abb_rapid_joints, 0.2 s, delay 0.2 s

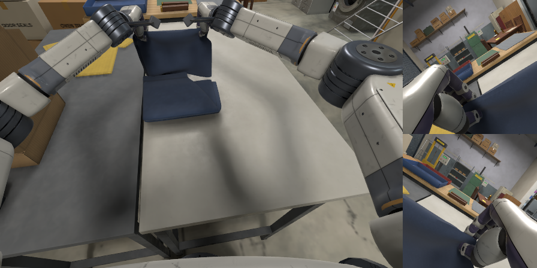R joints 91 16 -89 58 38 -33 61, 839 -35 228, 54 20 -82, 81 15 57, 3, tips 16 31 124, 19 50 125, 4 49 126, -13 47 121, -28 49 109. L joints 79 30 -68 74 25 -48 58, 817 164 229, 57 -8 -82, -82 -3 -57, 5, tips 16 -29 124, 24 -48 125, 3 -49 126, -13 -47 122, -28 -49 109. Torso joints 612. Base. Head -3 52. Camera 126 -4 517, 62 -3 -78, -5 -100 0
T_ROB_R: MoveAbsJ [91.3,16.5,-89.4,58.4,38.4,-33.1,61.1], vmax, fine, tool0;
T_ROB_R: g_MoveTo 3.2;
T_ROB_R: Set_thumb [16.1,31.2,123.8];
T_ROB_R: Set_index [19.3,50.1,125.5];
T_ROB_R: Set_middle [3.5,48.7,126.3];
T_ROB_R: Set_ring [-12.7,46.9,121.4];
T_ROB_R: Set_little [-27.9,49.3,109.5];
T_ROB_L: MoveAbsJ [79.0,30.0,-67.9,73.8,25.0,-48.4,57.7], vmax, fine, tool0;
T_ROB_L: g_MoveTo 4.7;
T_ROB_L: Set_thumb [16.4,-28.8,124.2];
T_ROB_L: Set_index [23.8,-48.4,125.1];
T_ROB_L: Set_middle [3.0,-48.6,126.4];
T_ROB_L: Set_ring [-12.7,-47.0,122.1];
T_ROB_L: Set_little [-27.7,-49.1,109.4];
Set_torso [611.9];
Set_base [0.0,0.0,0.0];
Set_head [-2.9,51.6];

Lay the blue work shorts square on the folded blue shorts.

T_ROB_R: MoveAbsJ [89.8,20.9,-88.5,68.3,34.5,-38.0,65.4], vmax, fine, tool0;
T_ROB_R: g_MoveTo 0.0;
T_ROB_R: Set_thumb [17.2,50.5,117.7];
T_ROB_R: Set_index [19.5,35.9,119.4];
T_ROB_R: Set_middle [4.6,40.8,122.1];
T_ROB_R: Set_ring [-12.5,47.4,122.0];
T_ROB_R: Set_little [-27.8,49.2,109.5];
T_ROB_L: MoveAbsJ [77.1,33.5,-68.2,81.8,24.5,-52.1,60.2], vmax, fine, tool0;
T_ROB_L: g_MoveTo 0.2;
T_ROB_L: Set_thumb [16.9,-50.0,117.1];
T_ROB_L: Set_index [19.4,-36.5,119.6];
T_ROB_L: Set_middle [4.5,-41.3,121.8];
T_ROB_L: Set_ring [-12.7,-47.6,121.2];
T_ROB_L: Set_little [-27.7,-49.8,109.4];
Set_torso [613.3];
Set_base [0.0,-0.1,0.0];
